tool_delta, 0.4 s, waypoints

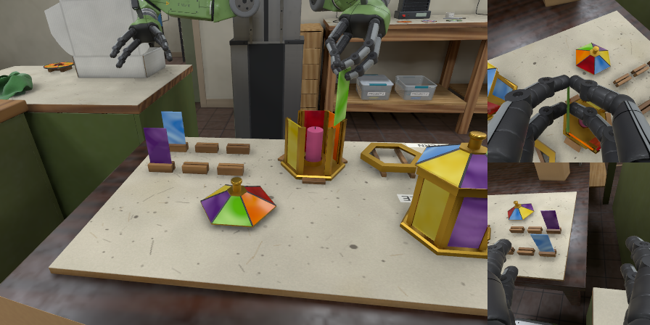R -293 155 941, 4 50 -86, -100 9 1, 126, tips 18 -74 147, 18 74 147, -18 74 147, -18 -74 147. L 189 142 635, -46 68 -57, -78 0 62, 0, tips 18 7 146, 18 -6 146, -18 -8 146, -18 8 146. Base. Camera 395, -2 48 88, 100 4 0

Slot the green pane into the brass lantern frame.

R500500500 L464501535t500498499i500503498m500504499r500496499 B500500500
